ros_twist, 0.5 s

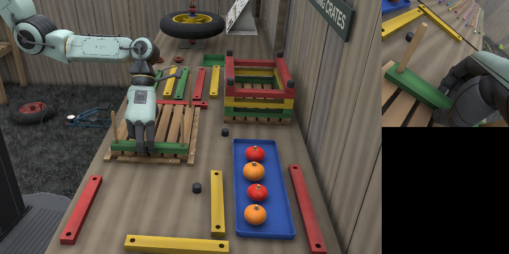R 662 -112 899, -1 0 -100, 18 -98 0, 24, tips 20 34 149, 31 77 150, 8 77 150, -13 52 67. Base. Camera 1001 -929 1483, -22 83 -52, 97 25 0

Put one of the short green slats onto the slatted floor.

twist: {linear: {x: 0.000, y: 0.000, z: -0.002}, angular: {x: 0.00, y: 0.00, z: 0.00}}
gripper: {position: 0.027}
thumb: {thumb_x: -0.005, thumb_y: -0.052, thumb_z: 0.016}
index: {index_x: 0.003, index_y: 0.030, index_z: 0.008}
middle: {middle_x: 0.002, middle_y: 0.030, middle_z: 0.010}
ring: {ring_x: 0.000, ring_y: 0.000, ring_z: 0.000}
cmd_vel: {linear: {x: 0.000, y: 0.000}, angular: {z: 0.000}}
